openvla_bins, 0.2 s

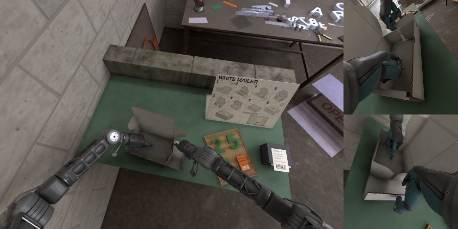R 64 210 808, 3 43 90, -72 -61 32, 23, tips 17 20 107, 17 71 108, 6 44 74, -10 40 66. L -187 182 869, 1 41 91, -99 16 -7, 0, tips 33 -78 95, 29 -110 121, 5 -40 64, -10 -38 59. Base. Head -5 66. Camera 1738, 0 -41 -91

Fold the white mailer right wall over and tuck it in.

131 130 129 129 125 121 52 128 128 127 129 125 128 128 128 128 128 128 128 128 128 128 128 128 128 0 128 128 128 128 128 128 128 128 128 128 128 128 128 128 128 128 128
